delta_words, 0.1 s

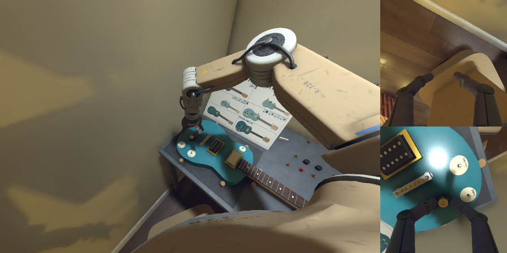R 9 511 381, 0 100 1, -94 0 -34, 26, tips 0 -22 146, 0 21 146. L -319 913 -165, 0 100 0, 22 0 98, 40, tips 0 28 146, 0 -28 147. Base. Head -20 49. Camera 1343, 0 75 66, 100 0 0

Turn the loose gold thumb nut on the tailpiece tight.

R right 0 ccw 27 close 1t500500500i500500500 L right 0 open 1t500500500i500500500 B500500500
